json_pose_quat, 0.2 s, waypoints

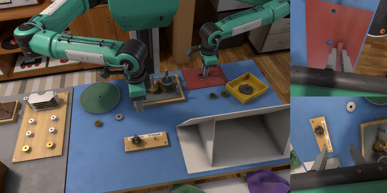R 626 -82 157, -1 0 -100, -100 -2 1, 53. L 386 234 18, 0 0 -100, -100 -2 0, 12. Base. Camera 1145 -76 784, -65 2 -76, 12 99 -7
{"right": {"position": [0.626, -0.082, 0.157], "rotation": [0.004, 0.714, -0.700, -0.003], "gripper": 0.053}, "left": {"position": [0.386, 0.234, 0.018], "rotation": [0.000, -0.715, 0.699, 0.001], "gripper": 0.012}, "base": [0.000, 0.000, 0.000]}

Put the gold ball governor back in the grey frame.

{"right": {"position": [0.674, -0.098, 0.117], "rotation": [-0.001, 0.713, -0.701, 0.001]}, "left": {"rotation": [0.001, -0.716, 0.699, 0.001], "gripper": 0.000}}
